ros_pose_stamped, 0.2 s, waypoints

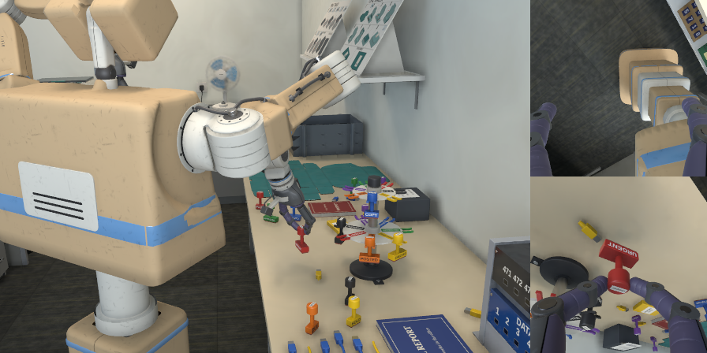R 430 -191 125, 41 -12 -90, 30 95 1, 18, tips 0 -18 146, 0 17 146. L 266 250 412, 0 0 -100, 0 -100 0, 126, tips 0 75 146, 0 -74 147. Base. Camera -649 -728 635, 82 49 -29, 50 -86 -3
right_pose: {position: {x: 0.4303, y: -0.1906, z: 0.1252}, orientation: {x: 0.147, y: 0.965, z: -0.028, w: 0.217}}
right_gripper: {position: 0.0181}
right_thumb: {thumb_x: 0.0000, thumb_y: -0.0176, thumb_z: 0.1457}
right_index: {index_x: 0.0000, index_y: 0.0171, index_z: 0.1463}
left_pose: {position: {x: 0.2656, y: 0.2498, z: 0.4122}, orientation: {x: 1.000, y: 0.000, z: -0.001, w: 0.001}}
left_gripper: {position: 0.1261}
left_thumb: {thumb_x: 0.0000, thumb_y: 0.0746, thumb_z: 0.1460}
left_index: {index_x: 0.0000, index_y: -0.0740, index_z: 0.1466}
base: {forward: 0.0000, left: 0.0000, turn_left: 0.000}

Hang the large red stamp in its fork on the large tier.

right_pose: {position: {x: 0.4218, y: -0.2386, z: 0.1417}, orientation: {x: 0.119, y: 0.969, z: -0.025, w: 0.216}}
right_gripper: {position: 0.0031}
right_thumb: {thumb_x: 0.0000, thumb_y: -0.0092, thumb_z: 0.1427}
right_index: {index_x: 0.0000, index_y: 0.0056, index_z: 0.1422}
left_pose: {position: {x: 0.2655, y: 0.2500, z: 0.4123}, orientation: {x: 1.000, y: 0.000, z: -0.001, w: 0.000}}
base: {forward: -0.0001, left: -0.0001, turn_left: 0.000}
